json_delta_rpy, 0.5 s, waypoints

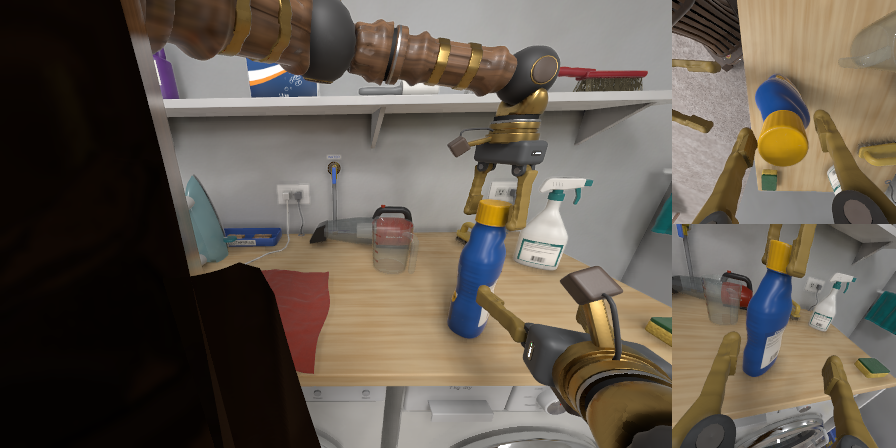R 497 142 158, 78 61 -17, 62 -79 0, 100. L 581 249 246, 0 0 -100, 30 96 0, 72. Camera 142 78 373, 50 79 -35, 84 -54 -1

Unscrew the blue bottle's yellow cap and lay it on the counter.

{"left": {"position": {"x": 0.8, "y": 0.5, "z": -0.2}, "rotation": {"roll": 0.2, "pitch": -0.1, "yaw": 0.0}, "grip": 0.08}}
